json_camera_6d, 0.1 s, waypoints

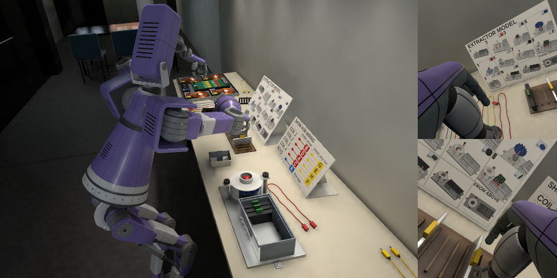R 179 -45 1636, 6 87 49, 98 -14 12, 24, tips 15 20 124, 15 74 125, 7 43 74, -10 40 66. L -49 -342 1656, 6 87 49, -88 28 -39, 22, tips 15 -22 125, 15 -73 126, 6 -43 74, -10 -40 66. Base. Camera 883, -6 -87 -49
{"right": {"position": [0.179, -0.045, 1.636], "rotation": [-0.175, -0.477, 0.861, 0.983, -0.137, 0.124], "gripper": 0.024, "thumb": [0.015, 0.020, 0.124], "index": [0.015, 0.074, 0.125], "middle": [0.007, 0.043, 0.074], "ring": [-0.010, 0.040, 0.066]}, "left": {"position": [-0.049, -0.342, 1.656], "rotation": [0.477, 0.405, -0.780, -0.876, 0.283, -0.390], "gripper": 0.022, "thumb": [0.015, -0.022, 0.125], "index": [0.015, -0.073, 0.126], "middle": [0.006, -0.043, 0.074], "ring": [-0.010, -0.040, 0.066]}, "base": [0.000, 0.000, 0.000]}

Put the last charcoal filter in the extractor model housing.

{"right": {"position": [0.184, -0.023, 1.651], "rotation": [-0.167, -0.481, 0.861, 0.984, -0.135, 0.115], "gripper": 0.024, "thumb": [0.015, 0.019, 0.125], "index": [0.015, 0.075, 0.125], "middle": [0.007, 0.044, 0.074], "ring": [-0.010, 0.040, 0.066]}, "left": {"position": [-0.049, -0.342, 1.656], "rotation": [0.483, 0.402, -0.778, -0.873, 0.289, -0.392], "gripper": 0.021, "thumb": [0.015, -0.022, 0.125], "index": [0.015, -0.072, 0.125], "middle": [0.006, -0.043, 0.074], "ring": [-0.010, -0.040, 0.065]}, "base": [0.000, 0.000, 0.000]}
